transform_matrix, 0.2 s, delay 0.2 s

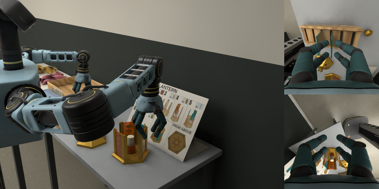R 427 -291 271, 0 0 -100, -98 18 0, 22, tips 18 -19 131, 19 20 131, -19 19 131, -19 -19 131. L 372 427 158, -10 -3 -99, 96 25 -11, 13, tips 18 15 131, 19 -14 131, -19 -15 131, -19 15 131. Base. Camera 61 -1004 704, 40 84 -35, 90 -43 1
right matrix: -0.184 -0.983 0.003 0.427 -0.983 0.184 -0.002 -0.291 0.001 -0.003 -1.000 0.271; gripper: 0.022; thumb: 0.018 -0.019 0.131; index: 0.019 0.020 0.131; middle: -0.019 0.019 0.131; ring: -0.019 -0.019 0.131
left matrix: -0.255 0.961 -0.104 0.372 0.967 0.253 -0.030 0.427 -0.003 -0.109 -0.994 0.158; gripper: 0.013; thumb: 0.018 0.015 0.131; index: 0.019 -0.014 0.131; middle: -0.019 -0.015 0.131; ring: -0.019 0.015 0.131
base: 0.000 0.000 0.000

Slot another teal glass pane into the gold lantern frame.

right thumb: 0.018 -0.020 0.131; ring: -0.019 -0.020 0.131
left matrix: -0.253 0.962 -0.103 0.372 0.967 0.251 -0.030 0.427 -0.003 -0.108 -0.994 0.155; gripper: 0.006; thumb: 0.018 0.011 0.131; index: 0.019 -0.010 0.131; middle: -0.019 -0.011 0.131; ring: -0.019 0.011 0.131
